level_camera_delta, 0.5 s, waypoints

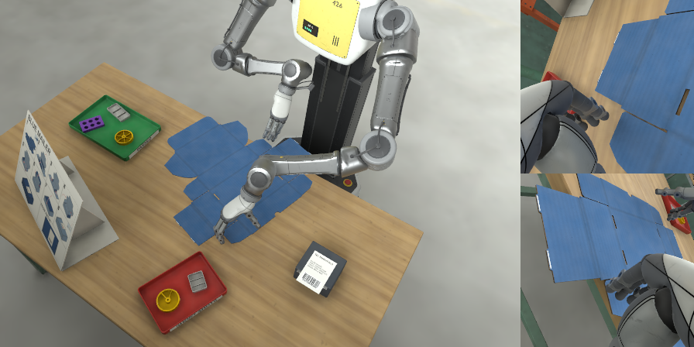R 102 1211 1119, -26 95 18, -19 14 -97, 104, tips 9 -10 133, 25 112 135, 7 112 136, -11 113 131. L -21 1210 659, 21 95 -24, 95 -14 29, 104, tips 9 10 133, 25 -111 135, 7 -112 135, -11 -113 131. Base. Camera 2052, 3 81 59, 100 -4 0

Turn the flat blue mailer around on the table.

R488517499500499500500t500500500i500500500m500500500r500500500 L512518504500502500500t500500500i500498500 B500500500
